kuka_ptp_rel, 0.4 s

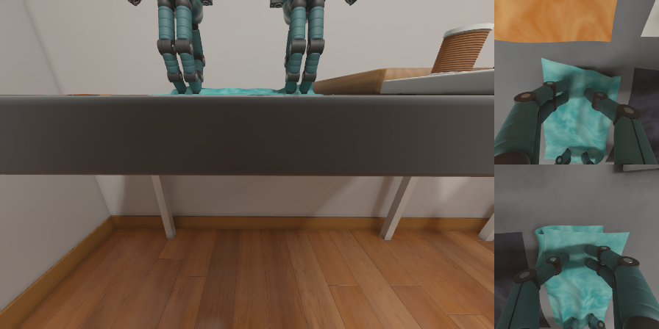R joints 139 60 -83 108 -71 89 79, 480 -78 17, -1 0 -100, -100 3 1, 22, tips 0 -19 145, 12 19 147, -12 19 147. L joints 137 63 -81 110 -72 89 76, 478 91 18, 0 0 -100, 100 -4 0, 22, tips 0 20 145, 12 -19 147, -12 -19 147. Torso joints 240. Base. Head 0 23. Camera 176 0 0, 92 0 -39, 0 -100 0

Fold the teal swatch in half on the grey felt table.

R: PTP_REL {A1 -0.52, A2 -0.43, A3 0.15, A4 -2.27, A5 -0.39, A6 0.51, A7 -3.97}
R: GRIP(23.0)
R: SET_thumb({thumb_x 0.0, thumb_y -1.4, thumb_z 0.4})
R: SET_middle({middle_x 0.0, middle_y -0.9, middle_z 0.0})
L: PTP_REL {A1 0.12, A2 -0.42, A3 -0.21, A4 -0.70, A5 0.10, A6 0.04, A7 2.33}
L: GRIP(22.1)
